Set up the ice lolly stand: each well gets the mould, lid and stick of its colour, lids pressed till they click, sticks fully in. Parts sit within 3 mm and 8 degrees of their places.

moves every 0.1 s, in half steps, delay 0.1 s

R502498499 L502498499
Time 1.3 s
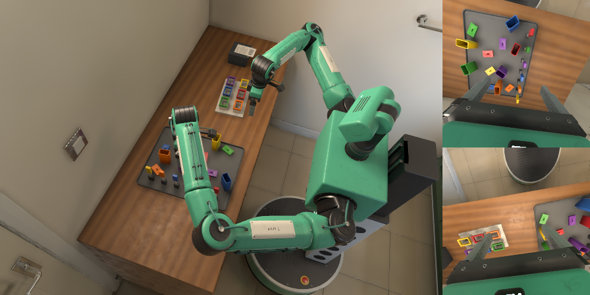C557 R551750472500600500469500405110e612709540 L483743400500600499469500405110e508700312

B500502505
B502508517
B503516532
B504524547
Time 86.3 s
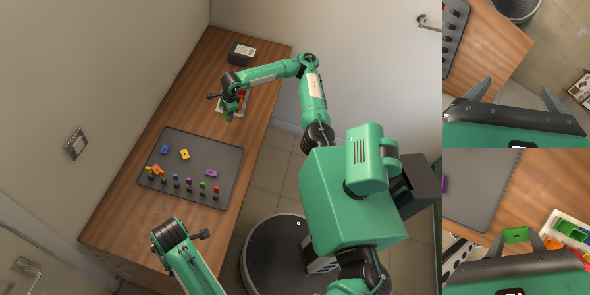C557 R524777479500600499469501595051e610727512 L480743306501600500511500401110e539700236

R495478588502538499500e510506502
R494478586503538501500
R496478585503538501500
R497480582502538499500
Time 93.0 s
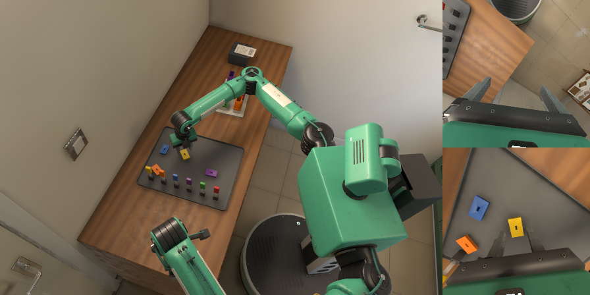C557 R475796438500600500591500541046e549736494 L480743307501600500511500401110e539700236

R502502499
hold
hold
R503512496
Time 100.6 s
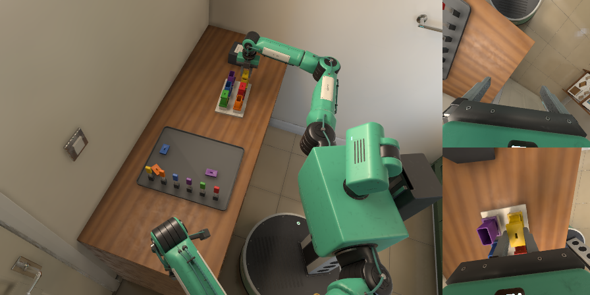C557 R550781550500600501597500475031e633729509 L480743306501600500511500401110e539700236

R504512498
R504514498
R502520499
R502524499
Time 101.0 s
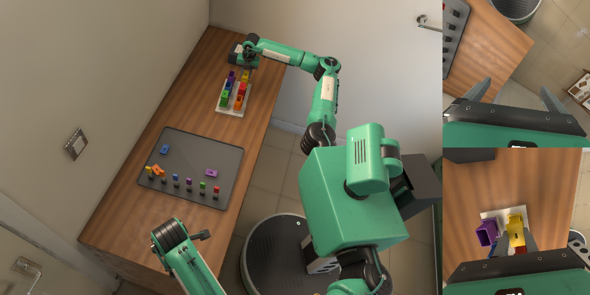C557 R550782550500600503597501475031e633729509 L480743306501600500511500401110e539700236

R502524499
hold
hold
R503506501
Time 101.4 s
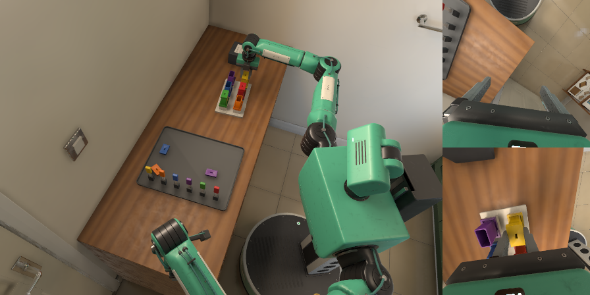C557 R550783550500600503597501475031e633728509 L480743306501600500511500401110e539700236

R503488501496500500500
R502466499492500502500e495506503
R503448496490500503500e491506505
R504460494492500502500
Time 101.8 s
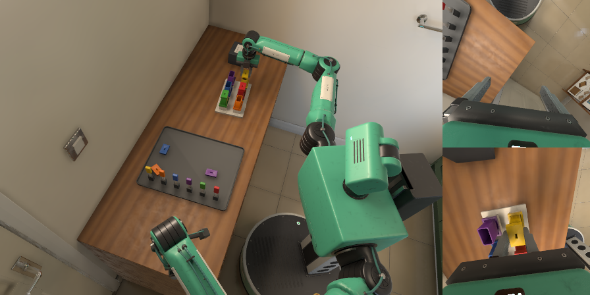C557 R549779550499600498597500475031e633729509 L479743307501600500511499401110e539700236

R502486495
R501502497
R502504499
hold
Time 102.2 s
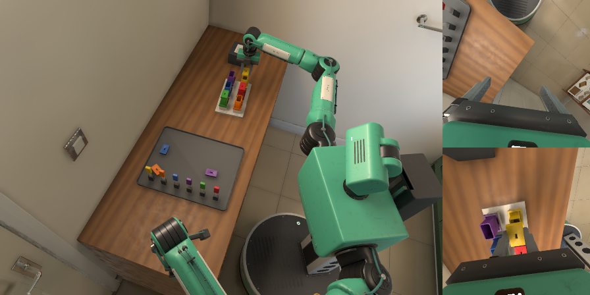C557 R549776549499600496597500475031e632729509 L480743306501600500511500401110e539700236

hold
hold
R502498499
R502500499
R504510498
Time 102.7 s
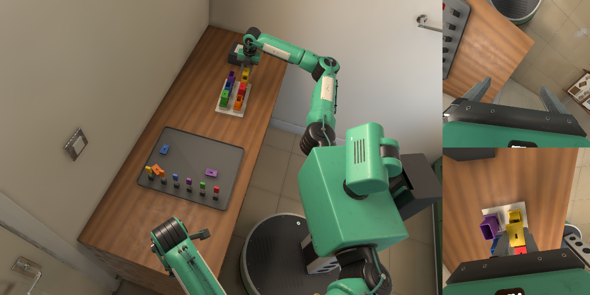C557 R550776550499600496597500475031e632729509 L480743306501600500511500401110e539700236

R504520498498500501500
R504518498
R502510499
hold
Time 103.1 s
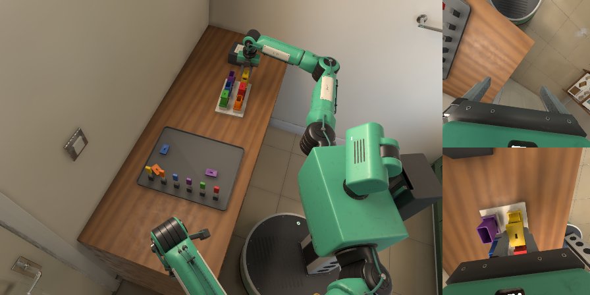C557 R550780550499600495597500475031e632729509 L480743307501600500511500401110e539700236

hold
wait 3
R504502498502500499500
R501504497
R501508497
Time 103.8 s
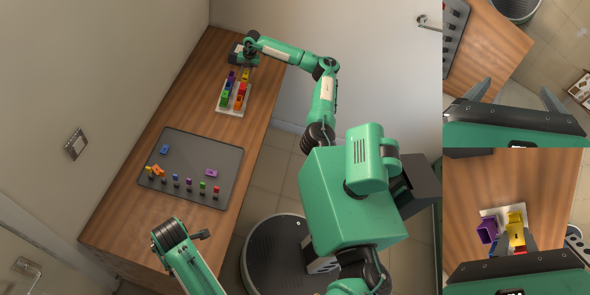C557 R550781550499600495597500475031e632729509 L480743307501600500511500401110e539700236

R502510499
R504512498
R504514498
R504520498500500500500
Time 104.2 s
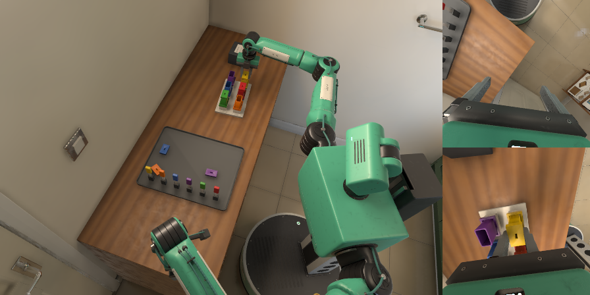C557 R550782550499600496597500475031e632729509 L480743306501600500511500401110e539700236

R502524499
hold
R503518501
hold
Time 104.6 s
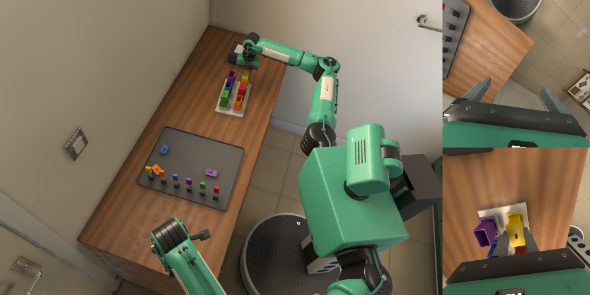C557 R549783549498600495597500475031e632729509 L480743306501600500511500401110e539700236

hold
R503508501
R503500501502500499513e498504501
Re497506499
R504496498502500499500
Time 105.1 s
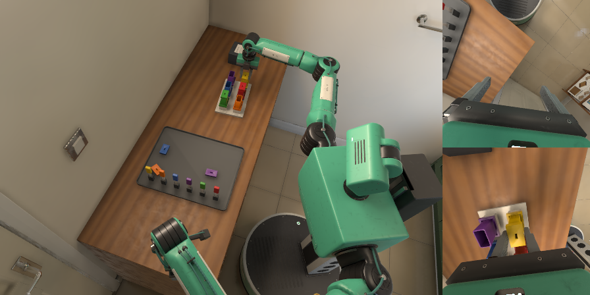C557 R549784549499600495597500475044e632729509 L479743306501600500511500401110e539700236

hold
R503490496
R500474496
R499456489500498500500
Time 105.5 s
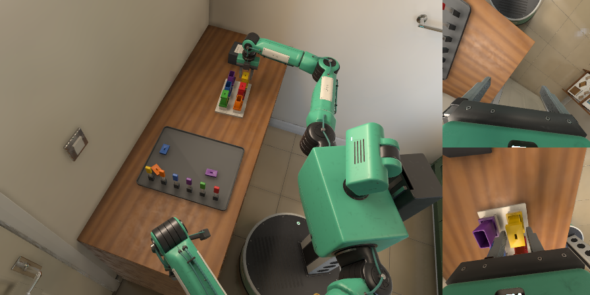C557 R550783549499600496597500475044e632730509 L480743306501600500511500401110e539700236

R492450466500490500500
R485460440500480500500e501500502
R478480417500472500500e498506501
R473500402500466500500e496504502
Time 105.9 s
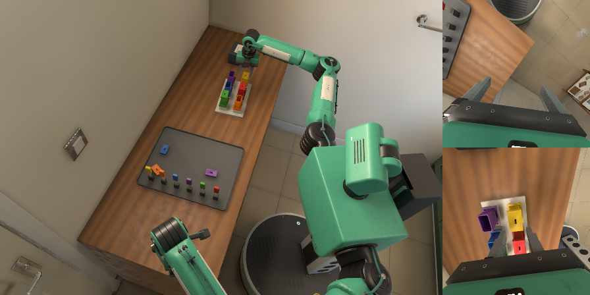C557 R548775543500600496598500483044e633729509 L480743306501600500511500401110e539700236

R470510396500466500500e493500504
R471510394500466500500e487498505
R470510392500464500500e479500508
R471510394500464500500e473500509
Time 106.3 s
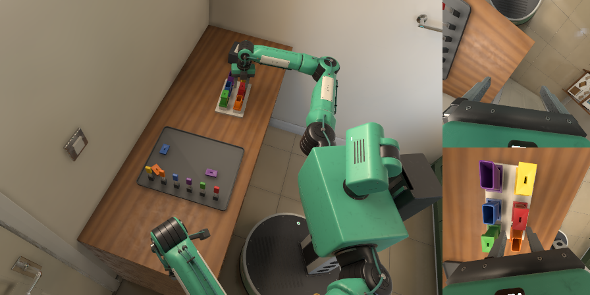C557 R541776522501600497600500508044e632729509 L480743307501600500511500401110e539700236

R470510392500464500500e465500511
R471510394498466501500e458500510
R469510395498466501500e450500512
R469510395501464502500e442500509
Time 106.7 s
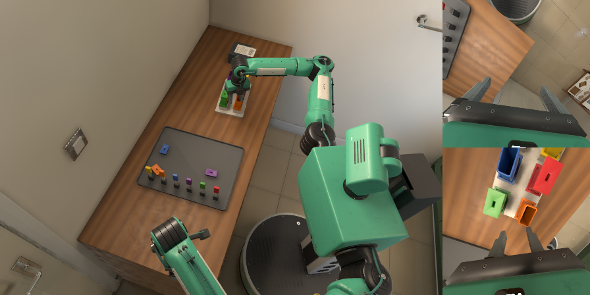C557 R534779499501600498594499533044e625729511 L480743306501600500511500401110e539700236

R471508394501464502500e435500508
R470508392500464500500
R471508394498466501500
R469510395498466501500
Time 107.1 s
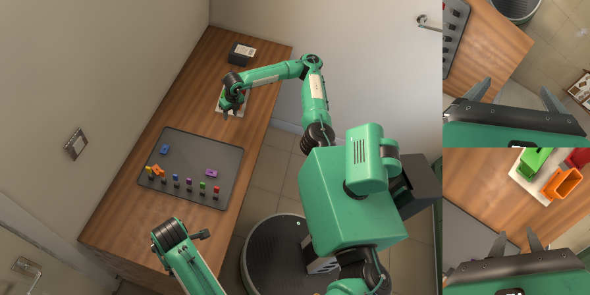C557 R526781477501600499582499557044e611729512 L480743306501600500511500401110e539700236

R470510396500466500500
R472510395500464500500
R471508394499464503500
R471508394499466503500
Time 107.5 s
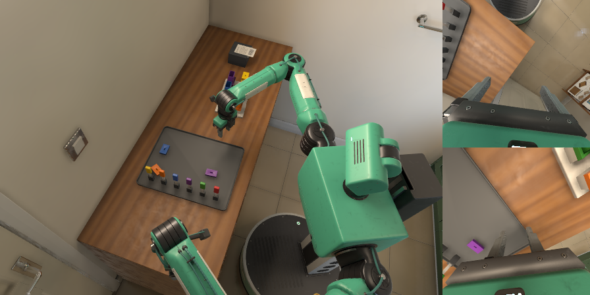C557 R519784455502600500565499576044e592729512 L480743307501600500511500401110e539700236

R471510394501466502500e386502470
R469510395500464500503e384500460
R471508398498466501500e392500454
R474512404499468503500
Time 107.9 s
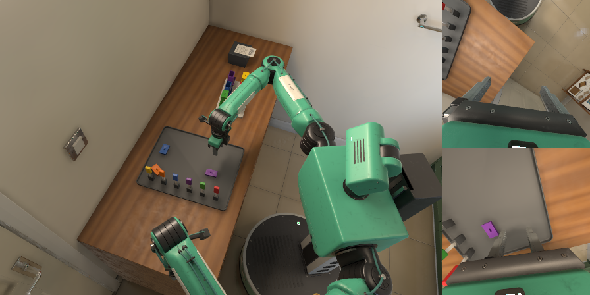C557 R512786432501600500543499590044e568730505 L480743306501600500511500401110e539700236

R478522421499474503500
R485536443498480501503
R494542470500490500503
R498538487
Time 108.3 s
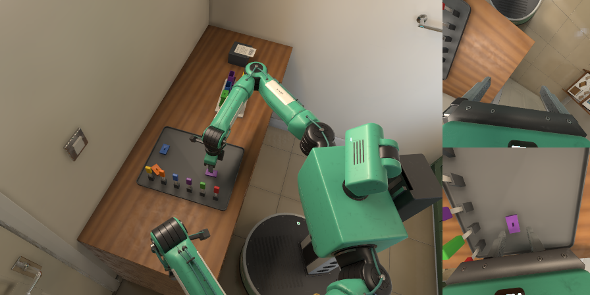C557 R507791415500600500524500597047e551732496 L479743306501600500511500401110e539700236

R503524496
R504512498
hold
hold
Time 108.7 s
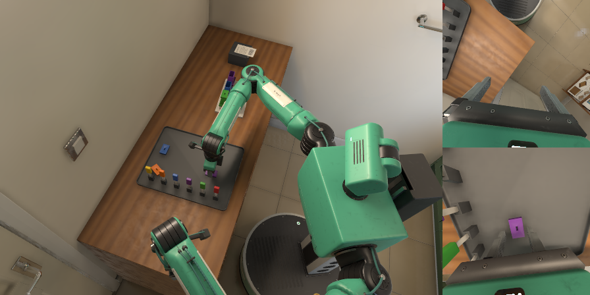C557 R506797414500600500523500597047e549734495 L480743306501600500511500401110e539700236

hold
R503514501
R504532500499498503500
R504538500
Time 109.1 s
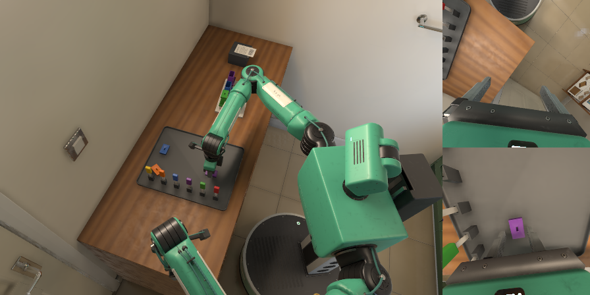C557 R506799414500600500523500597047e550735495 L480743306501600500511500401110e539700236

R504532498
R502516499
R502504499
hold
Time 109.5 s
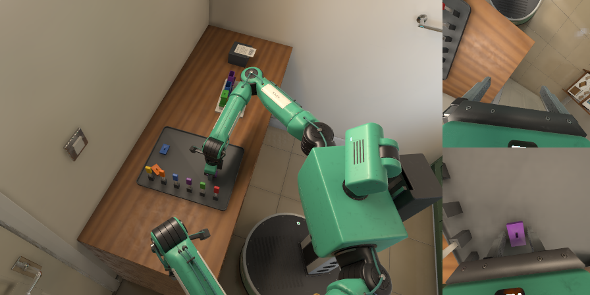C557 R507806414499600500522500598047e550737495 L480743306501600500511500401110e539700236

R504498498500500500460
R502498499500500500460
R502498499500500500460
R502498499500500500490
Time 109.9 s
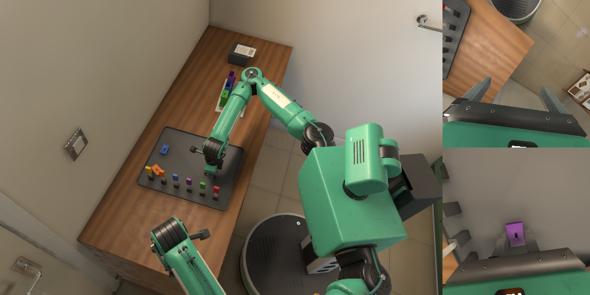C557 R507806414499600500522500598032e550737495 L480743306501600500511500401110e539700236

R502498499500500500490
R502498499500500500490
hold
hold
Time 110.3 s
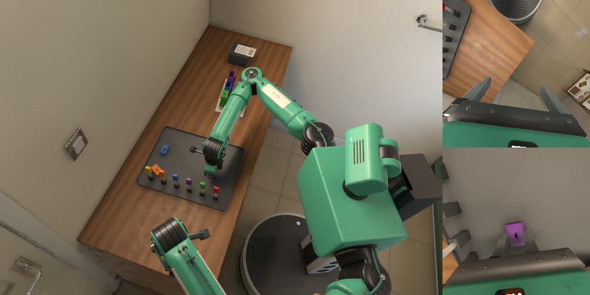C557 R507806414500600500522500598031e550737495 L480743306501600500511500401110e539700236

hold
hold
hold
R502476499
R502448499e497476499
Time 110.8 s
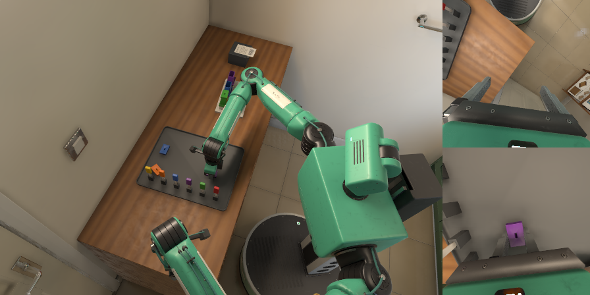C557 R507806414500600500522500598031e550737495 L480743306501600500511500401110e539700236

R502422499
R502404499
R502396504
R504398512
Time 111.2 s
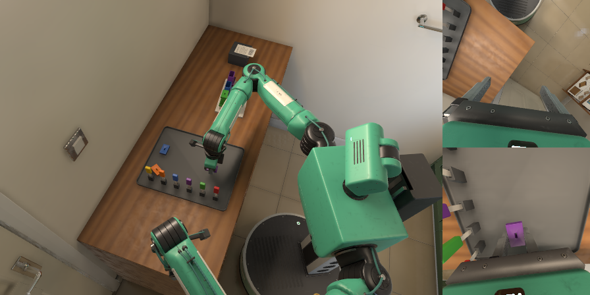C557 R507791414499600499522501598031e551731496 L480743306501600500511500401110e539700236

R508422534500490500500
R513446561500478500500
R516470586500470500500
R518488598500468500500
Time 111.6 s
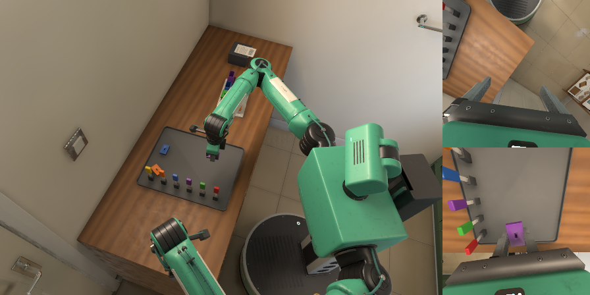C557 R508774421499600499515501599031e558727500 L479743306501600500511500401110e539700236

R519496605502468499500
R517494605503466501500
R517494605501466502500
R519494605500466500500
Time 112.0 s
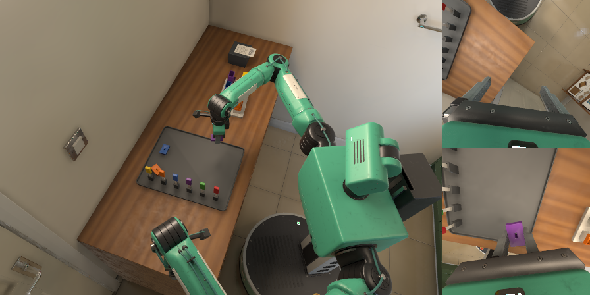C557 R512772444499600499490501600031e578728509 L480743307501600500511500401110e539700236

R519494605500466500500
R518494603501466502500
R519494605503466501500
R519494605503466501500e560508503 Le497500504
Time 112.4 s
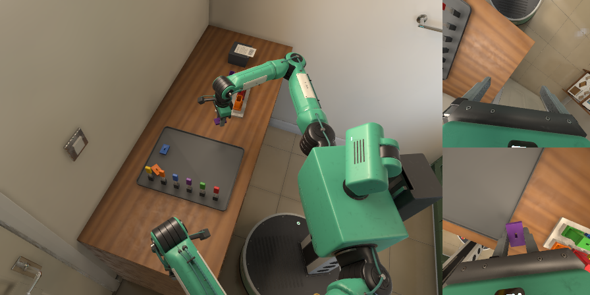C557 R516771466499600499466501594031e597728512 L480743307501600500511500401110e539700236

R519494605500466500500e552512501
R520494606500466500500
R519494605500466500500
R518492603501466502500
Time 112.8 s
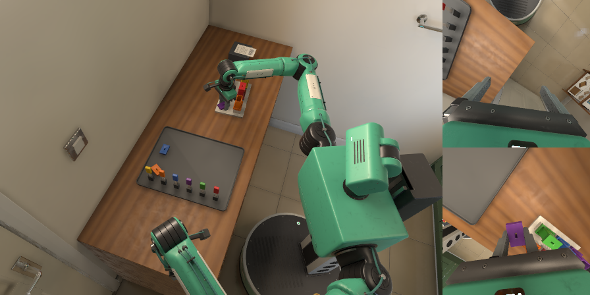C557 R520771489499600498443501582031e609730512 L480743307501600500511500401110e539700236

R518494603503466501500
R519494605503464501500e516502496
R519494605503466501500e511504499
R519492605500466500500e506504499
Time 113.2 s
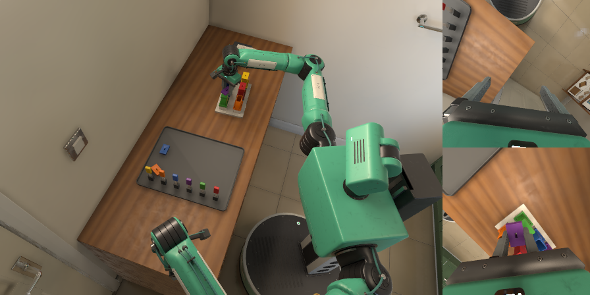C557 R524770512499600498424500565031e616730512 L480743306501600500511500401110e539700236

R519492605500466500500e496502500
R517492605503466501500
R517494601503466501500
R517496597503468501500
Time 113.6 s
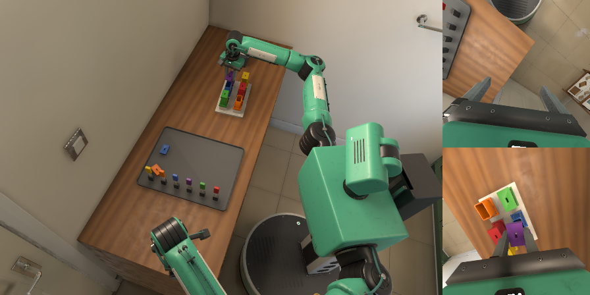C557 R528769535499600498411500545031e617730512 L480743307501600500511500401110e539700236

R515504578503474501500
R511516557502480499500
R504526530500488500500
R503532510
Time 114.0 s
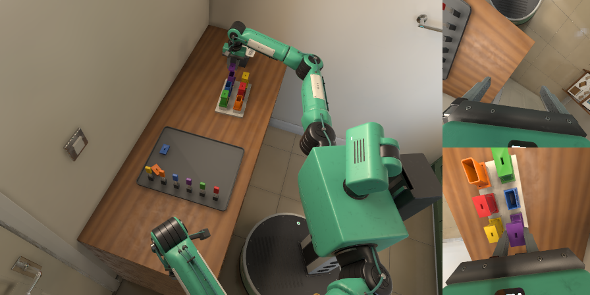C557 R531771552500600498404500526031e614729512 L480743307501600500511500401110e539700236

R503522501e498504501
R504508498e497506499
R502500499e496504500
Re496500500
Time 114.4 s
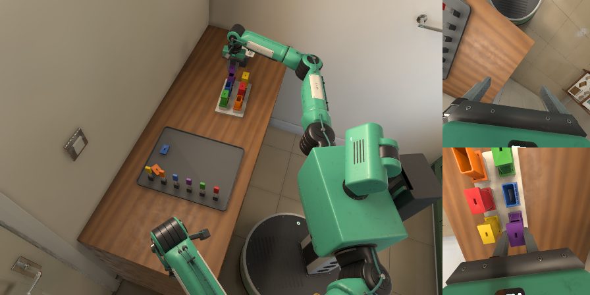C557 R531776554500600498403500524031e614730512 L480743306501600500511500401110e539700236

hold
hold
R502512499
R503526501
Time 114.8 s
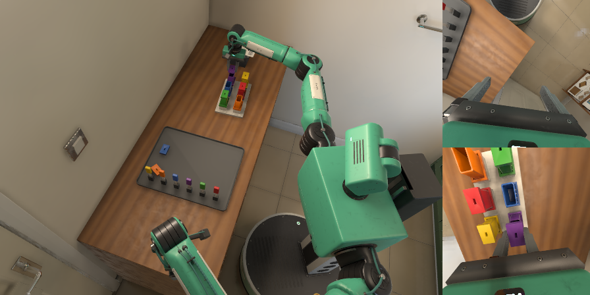C557 R531776554499600498403500524031e614730512 L480743306501600500511500401110e539700236

R503522501
R503508501
R502500499
hold
